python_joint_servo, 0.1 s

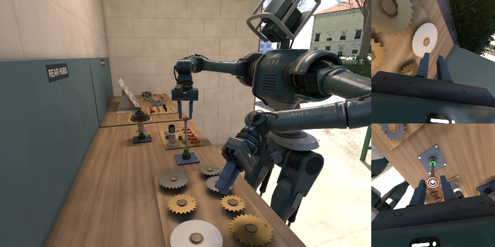R joints 97 16 -93 87 97 -89 -2, 473 -21 201, 1 0 -100, 95 -31 1, 33. L joints 68 79 -88 121 24 -69 1, 484 420 130, 66 38 -64, 56 32 77, 18. Torso joints 465. Base. Camera 682 866 453, -22 -93 -30, -97 24 -2
right.servo_j([1.697, 0.282, -1.624, 1.510, 1.686, -1.558, -0.036])
right.gripper.move(0.033)
left.servo_j([1.188, 1.371, -1.535, 2.114, 0.414, -1.203, 0.021])
left.gripper.move(0.018)
torso.move(0.465)
base.move(0.000, 0.000, 0.000)

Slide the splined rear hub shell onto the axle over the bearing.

right.servo_j([1.722, 0.284, -1.629, 1.510, 1.710, -1.563, -0.040])
right.gripper.move(0.039)
left.servo_j([1.188, 1.372, -1.536, 2.115, 0.413, -1.203, 0.022])
